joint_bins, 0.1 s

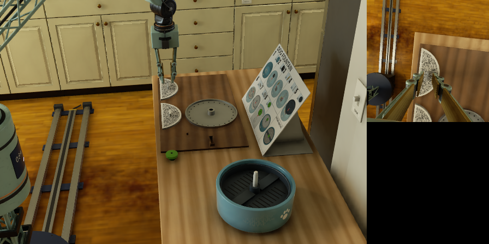R joints -34 50 94 0 36 126, 729 467 72, 0 0 -100, 100 -5 0, 30. Torso joints 214. Base. Camera 649 -1434 1079, 6 83 -55, 99 -10 -3

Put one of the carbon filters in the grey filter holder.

128 130 128 128 126 126 44 128 128 128 128
